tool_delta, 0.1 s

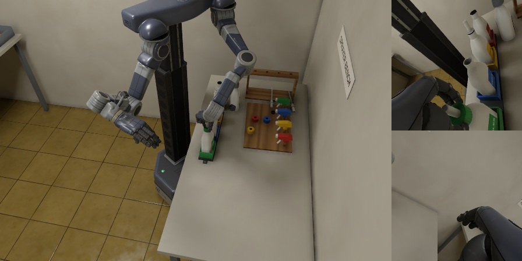R -214 920 866, 37 91 -20, 80 -42 -43, 96, tips 15 -12 123, 21 106 124, 4 106 125, -13 107 122, -28 104 102. L 30 1134 1159, 0 100 0, 35 0 -94, 30, tips 16 -24 124, 23 -69 125, 5 -69 125, -10 -42 56, -22 -42 51. Base. Camera 1331, -2 71 71, 100 3 0

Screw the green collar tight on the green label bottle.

R500500500r500500500 L500500500500500527485t502466487i498519494m501517493r500500501l500500500 B500500500
